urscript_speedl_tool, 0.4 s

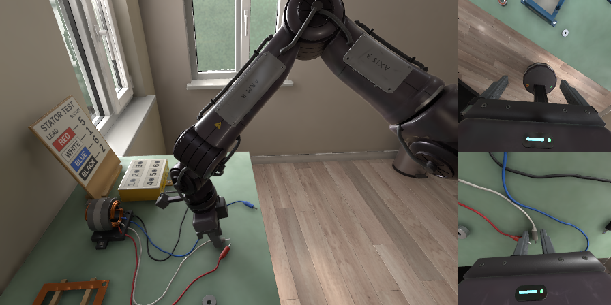R -37 514 397, 21 98 1, -6 0 100, 24. L 177 253 -152, 0 100 0, -47 0 88, 110. Base. Camera 534, -1 56 83, 100 1 0

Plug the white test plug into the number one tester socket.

speedl(in_tool([0.004, 0.001, 0.018, 0.00, 0.00, 0.00]), a=5) # right
rq_move(199) # right
speedl(in_tool([0.000, 0.000, 0.000, 0.00, 0.00, 0.00]), a=5) # left
rq_move(0) # left
set_base([0.000, 0.000, 0.000])
